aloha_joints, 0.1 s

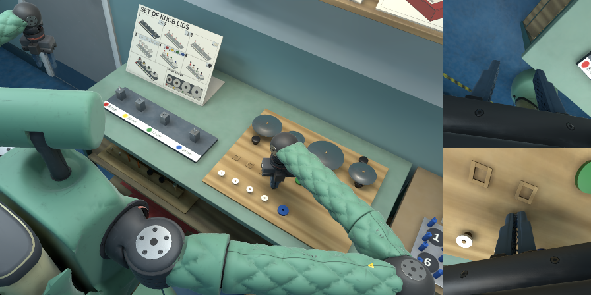R joints 94 66 -104 128 84 -81 28, 589 -301 34, 0 0 -100, 57 -82 0, 4. L joints 106 105 -94 122 93 -102 46, 450 663 183, 0 0 -100, 48 -88 0, 48. Torso joints 590. Base. Camera -149 -531 1124, 54 34 -77, 57 -82 4
[1.850, 1.837, -1.634, 2.137, 1.619, -1.780, 0.806, 0.44, 1.644, 1.151, -1.821, 2.239, 1.474, -1.407, 0.488, 0.04, 0.590, 0.000, 0.000, 0.000]

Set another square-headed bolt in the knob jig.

[1.850, 1.838, -1.634, 2.137, 1.619, -1.780, 0.806, 0.44, 1.653, 1.153, -1.811, 2.241, 1.487, -1.418, 0.487, 0.00, 0.590, 0.000, 0.000, 0.000]
